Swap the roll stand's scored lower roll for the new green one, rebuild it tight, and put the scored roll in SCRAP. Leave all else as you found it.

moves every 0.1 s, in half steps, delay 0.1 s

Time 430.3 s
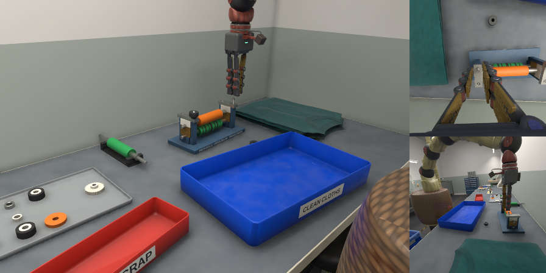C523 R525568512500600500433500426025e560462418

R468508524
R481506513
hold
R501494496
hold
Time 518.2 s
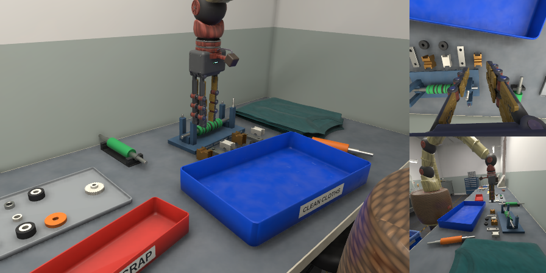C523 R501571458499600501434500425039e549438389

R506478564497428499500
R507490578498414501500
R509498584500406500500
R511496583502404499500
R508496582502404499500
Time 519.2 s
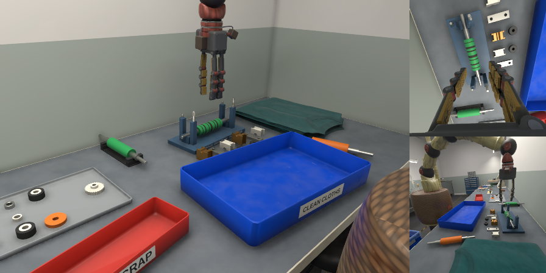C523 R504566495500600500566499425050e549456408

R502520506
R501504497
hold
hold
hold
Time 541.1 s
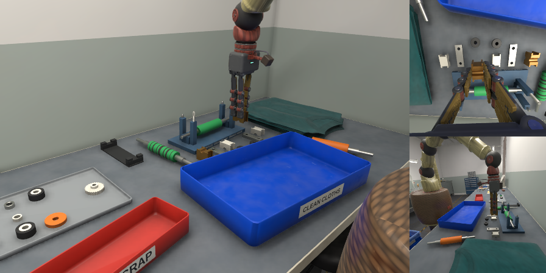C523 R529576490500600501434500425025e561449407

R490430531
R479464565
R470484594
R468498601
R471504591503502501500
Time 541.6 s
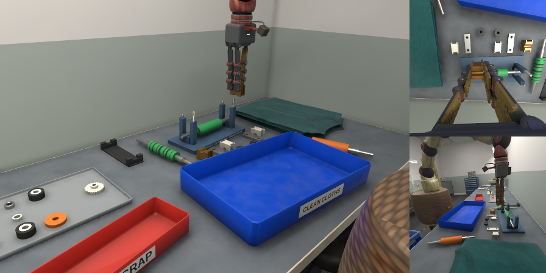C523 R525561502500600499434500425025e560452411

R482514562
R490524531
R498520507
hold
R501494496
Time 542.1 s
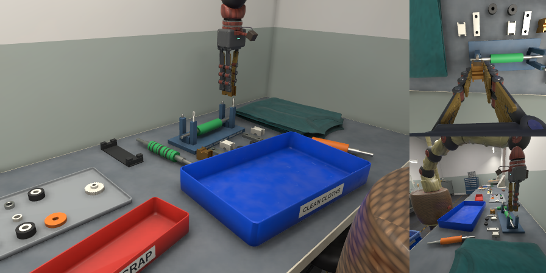C523 R520566517500600500433500425025e557470421

hold
hold
R497514499
R497530499500498500500
R497540497
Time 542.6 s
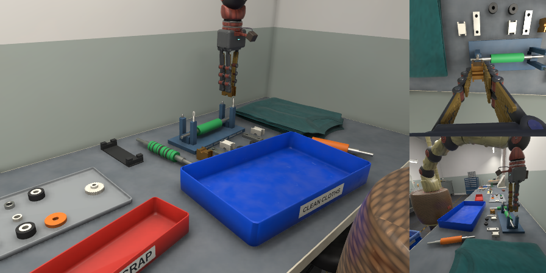C523 R520567517500600500433500425025e557471421

R499536496
R501526496
R501522496
R501528496
R501540497
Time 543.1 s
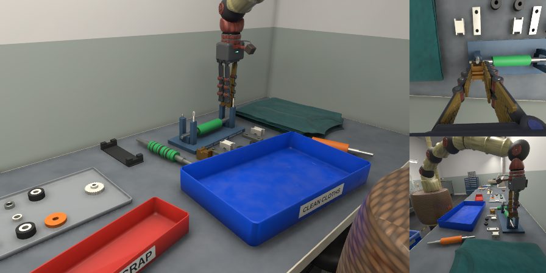C523 R520576517500600500434500425025e556476422

R501544497
R501538497
R501528497
R501518497
R501506497
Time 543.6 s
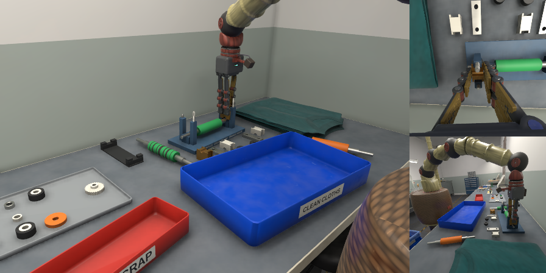C523 R520588517500600500434500425025e555483424

hold
hold
R501498496500500500514
hold
hold
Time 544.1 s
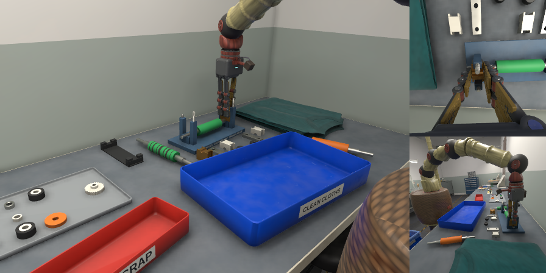C523 R520589517500600500434500425025e555484424

hold
R501496496
hold
R501494496
hold
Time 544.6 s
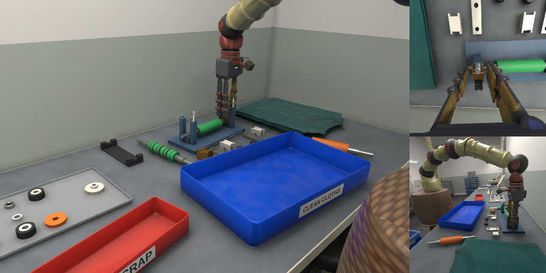C523 R520589517500600500434500425039e555483424

hold
hold
hold
R500494494
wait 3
R501470497
R501442497
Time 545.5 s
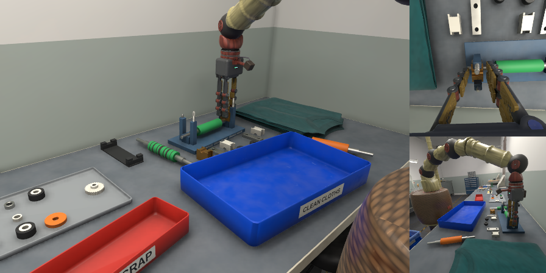C523 R520589517500600500434500425039e555483424

R501404497
R501392491
R494404477
R486434456
R477468423
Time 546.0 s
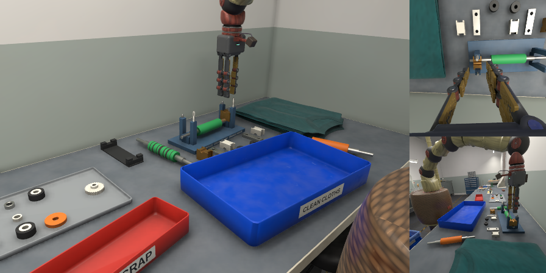C523 R520569516499600500434500425039e556470421

R468484399
R463494379
R462494378
R462496378
R463496379
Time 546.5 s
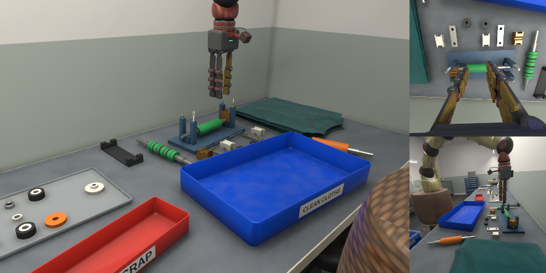C523 R512565491500600501434500425039e554449405

R461498380
R464500383
R471522402
R478546427
R490582461
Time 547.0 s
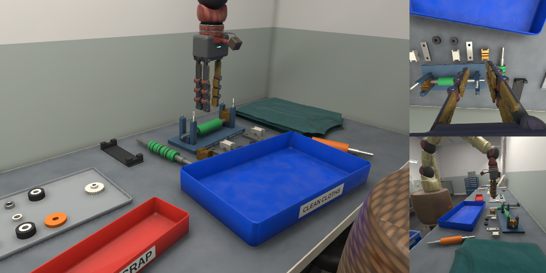C523 R503566463500600501434501425039e550437390

R497600486
R503592497
R502564499
R502528499
hold
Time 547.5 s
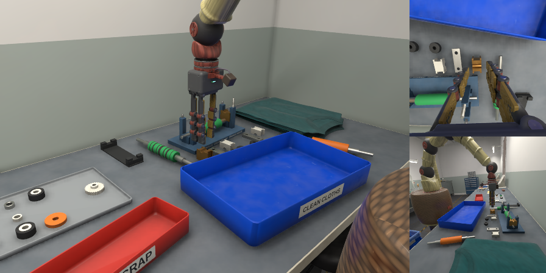C523 R501589458500600500434500425039e545447394

hold
hold
hold
R503498501
R503498503
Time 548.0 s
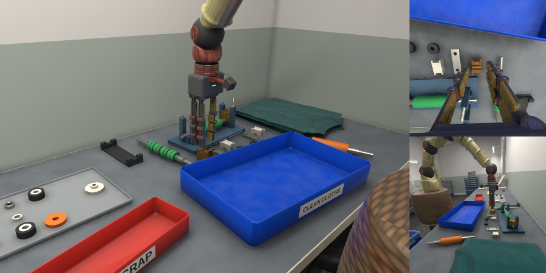C523 R501589457500600500434500425039e545447394

R503498503
hold
hold
R504516499
R504534499
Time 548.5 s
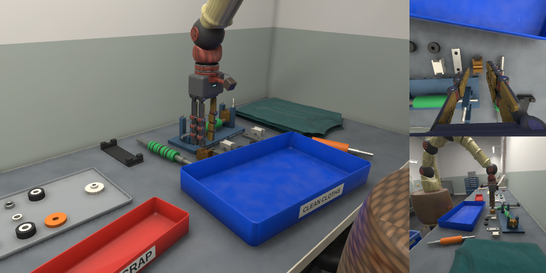C523 R501589458500600500434500425039e545448395

R503546497
R500536500501500502475
R502522499
R502506499
R502498499502500499500
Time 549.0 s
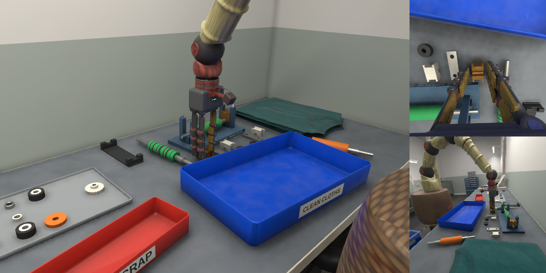C523 R501598458500600500434499425039e543453397

hold
hold
hold
hold
hold
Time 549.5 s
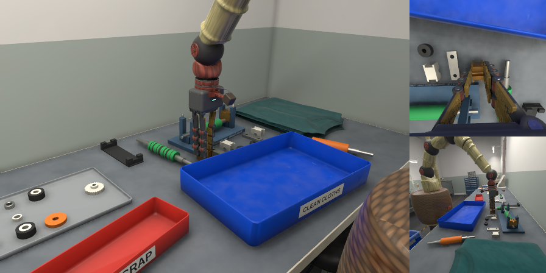C523 R501599458500600500434500425025e543453397

R502472499
R502444499
R500404500
R501384497
R502372499
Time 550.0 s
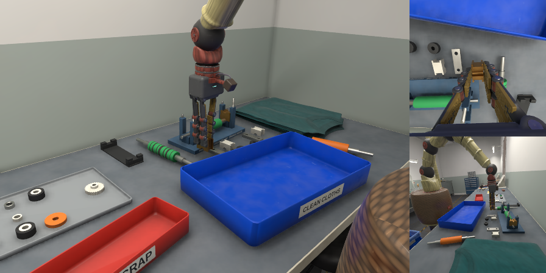C523 R501586458500600501434500425025e545447394

R503376501
R495398510
R485426524
R468460554
R453482581
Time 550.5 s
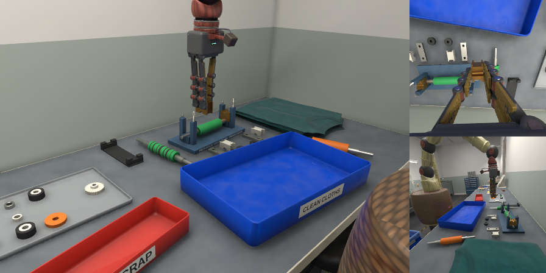C523 R499562461500600500434500425025e549435387

R447500589
R451506582
R468516554
R486522526
R498516505
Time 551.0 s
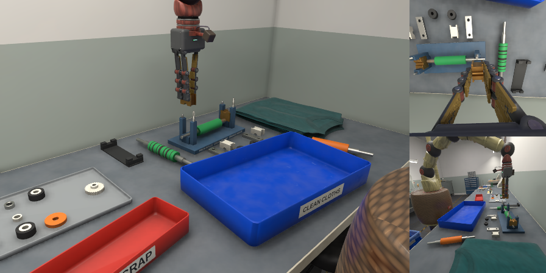C523 R488564480501600499434500425025e542450400

R502502499
hold
hold
hold
R503514497
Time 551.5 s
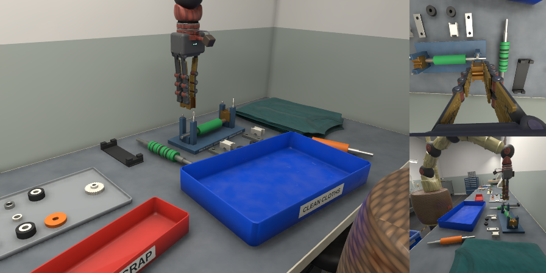C523 R488566480500600500434500425025e541452401

R505530496
R504542494
R502536499
R501530497
R501524497
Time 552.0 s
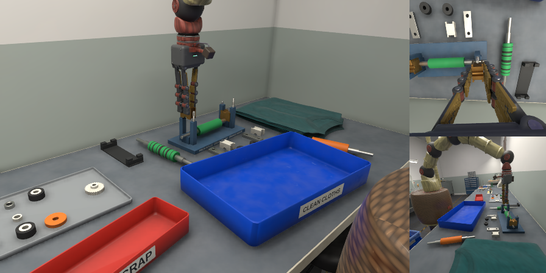C523 R488575480500600500434500425025e540455402

R501528497
R501536497
R501542497
R502540499
R501530497
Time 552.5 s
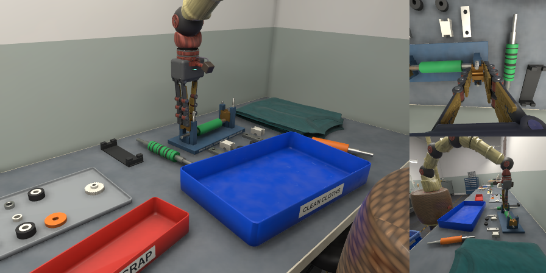C523 R488586480500600500434500425025e539462405

R501520497
R501508497
hold
hold
R503498497498500501514
hold
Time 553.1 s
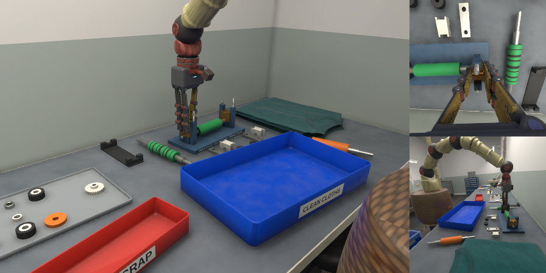C523 R488589480500600500434500425025e538464405

hold
R501498497
R501498497500500500500
hold
hold
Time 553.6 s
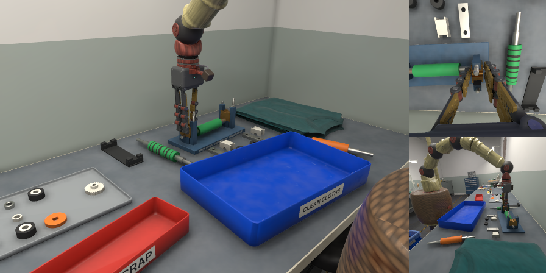C523 R488589480500600500434500425034e538464405

hold
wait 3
R503494497
hold
hold
hold
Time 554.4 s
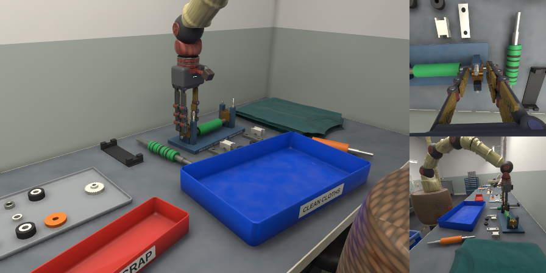C523 R488588480500600500434500425039e538463405

hold
R502472499
R502442499
R502406499
R505394496500500500511
R519406500
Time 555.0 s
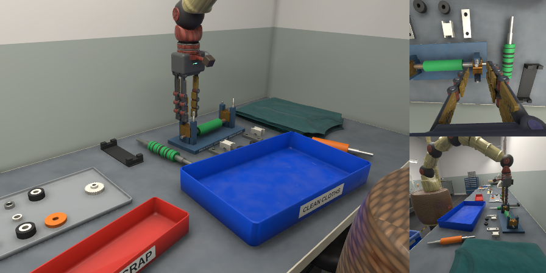C523 R488576480500600500434500425039e540458403

R540434500500498500500
R577468500499496498500
R604486501499494498500
R623496498498494501500
R627496499498494501500
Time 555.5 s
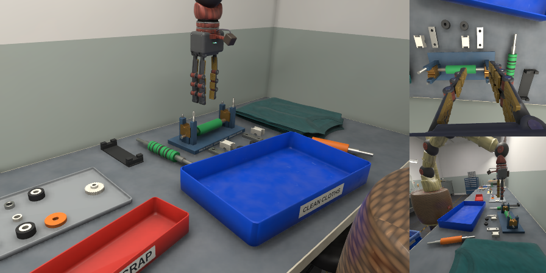C523 R504565480500600500436500423050e549446399

R627496499500494500500
R626498497499494498500
R625498498499494498500
R625498498499494498500
R625496499501494497500
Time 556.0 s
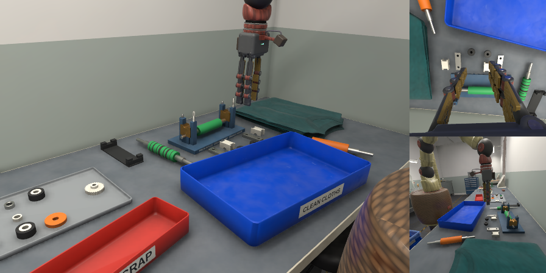C523 R536565480499600500440499420050e565437398

R625496498501494497500
R625496498499494498500
R625496498499494498500
R625496498499494498500
R622496496501492497500
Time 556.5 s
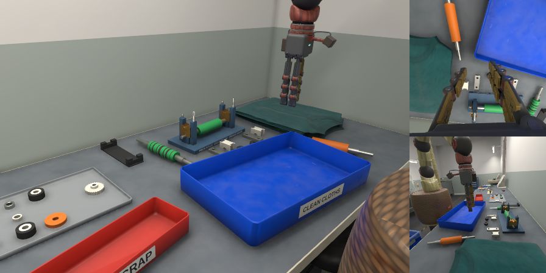C523 R568565480499600500445499417050e580433397

R622498496502492499500
R618504496499494498500
R599524496499496498500
R570548498
R535582498
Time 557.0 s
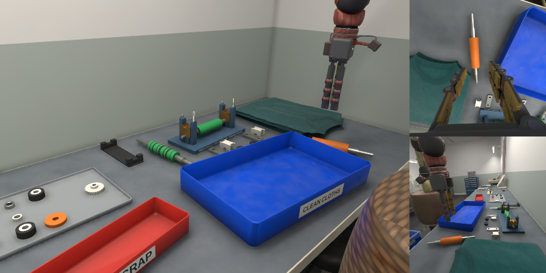C523 R596568480499600500449499414050e594433397

R510600498501498497500
R499590496
R497562497
R497528497
hold
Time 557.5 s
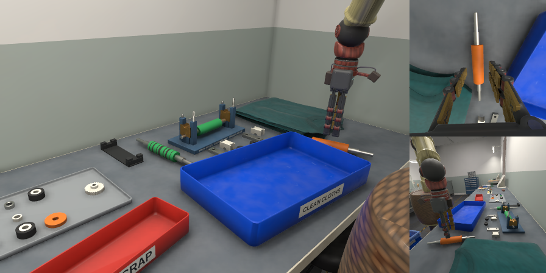C523 R600589480500600499450500413050e597444406

hold
R499496498
hold
hold
hold
R497496497
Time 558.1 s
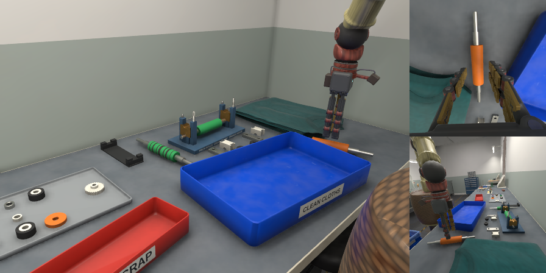C523 R599589480500600500450500413050e597445406

hold
hold
hold
R502510499
R502524499
R499538498
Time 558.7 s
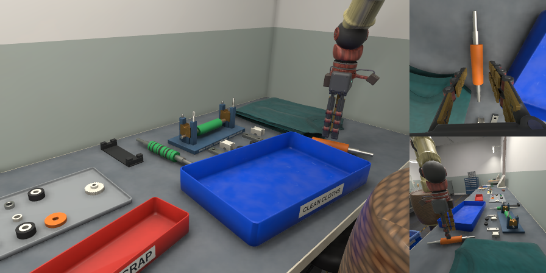C523 R599590480500600500450500413050e596446407

R499540498
R499538498
R501530497500500500471
R499516498
hold
